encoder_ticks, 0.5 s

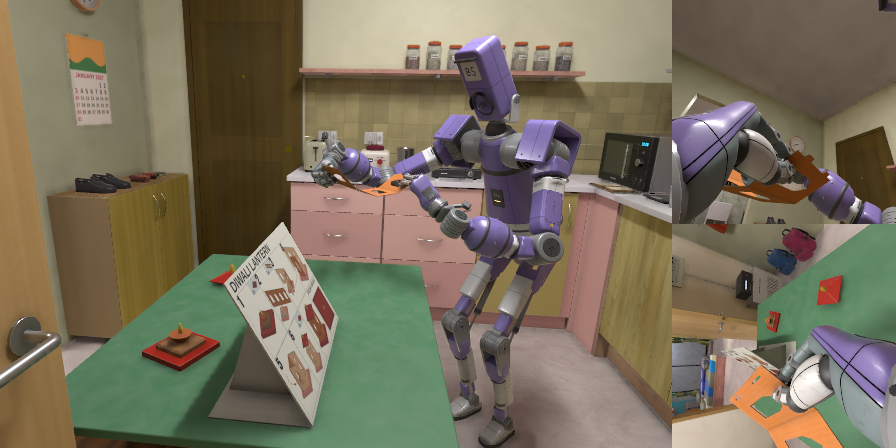R joints 73 37 -14 82 85 -65 83, 656 -188 1094, 19 98 0, 78 -15 -61, 0, tips 16 38 124, 21 49 125, 4 49 125, -13 47 122. L joints 45 20 -26 105 140 -43 -55, 441 -44 1076, -15 -99 -1, -50 9 -86, 0, tips 15 -40 124, 22 -51 126, 4 -51 123, -13 -49 122. Torso joints 414. Base. Camera 1402 1024 1303, -52 -82 -25, -85 53 2
2883,2471,1883,2978,3018,1306,2992,0,16,38,124,21,49,125,4,49,125,-13,47,122,2565,2275,1757,3241,3637,1562,1424,0,15,-40,124,22,-51,126,4,-51,123,-13,-49,122,414,0,0,2048

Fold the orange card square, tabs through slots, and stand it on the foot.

2781,2467,1933,3072,2992,1482,2820,0,17,64,113,18,29,114,4,47,125,-12,43,120,2654,2355,1675,3225,3641,1685,1673,0,18,-68,112,19,-32,117,4,-48,122,-12,-44,119,413,0,0,2048
